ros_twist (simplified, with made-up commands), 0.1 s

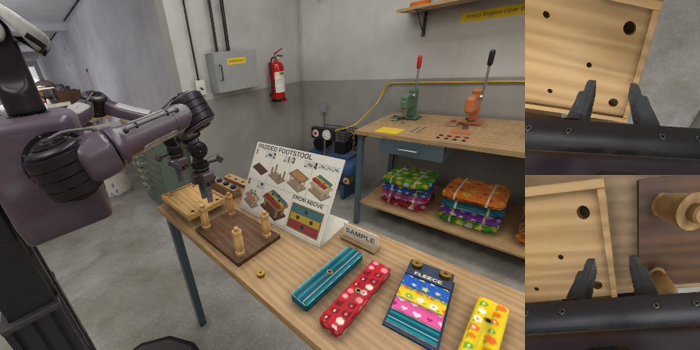R 475 69 96, -1 -1 -100, -1 -100 1, 40. L 483 307 102, 0 -1 -100, -10 100 -1, 41. Base. Camera 64 -807 589, 58 71 -41, 74 -67 -10

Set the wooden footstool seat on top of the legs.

right_twist: {linear: {x: 0.007, y: 0.004, z: -0.001}, angular: {x: 0.04, y: -0.02, z: -0.01}}
right_gripper: {position: 0.040}
left_twist: {linear: {x: -0.032, y: 0.121, z: -0.028}, angular: {x: -0.02, y: -0.02, z: -0.34}}
left_gripper: {position: 0.041}
cmd_vel: {linear: {x: 0.000, y: 0.000}, angular: {z: 0.00}}
